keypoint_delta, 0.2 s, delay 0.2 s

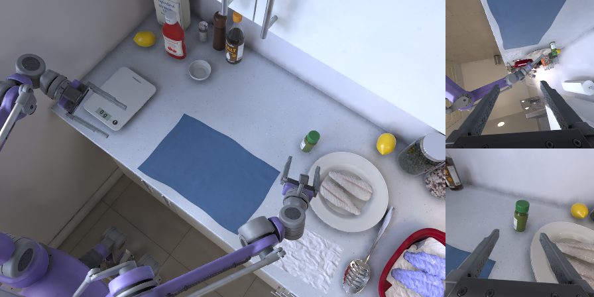R 281 1012 348, 32 47 82, 93 0 -36, 80. L -275 854 418, 85 34 -41, 47 -13 87, 80. Camera 1108, 3 93 37, 100 -3 0

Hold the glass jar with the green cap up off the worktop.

R512515530502501501501500500 L500500500500500500500499500
